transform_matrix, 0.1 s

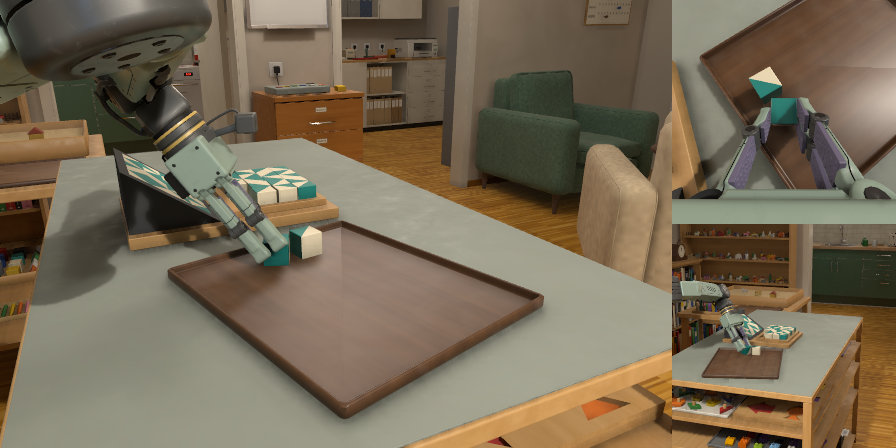R 646 72 40, 53 -22 -82, -38 -92 0, 31. Base. Camera 472 -538 272, 38 86 -33, 91 -41 -2
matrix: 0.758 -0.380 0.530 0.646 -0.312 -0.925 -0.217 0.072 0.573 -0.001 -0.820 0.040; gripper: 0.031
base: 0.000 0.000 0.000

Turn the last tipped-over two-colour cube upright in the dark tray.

matrix: 0.758 -0.380 0.530 0.646 -0.312 -0.925 -0.216 0.072 0.573 -0.002 -0.820 0.045; gripper: 0.028
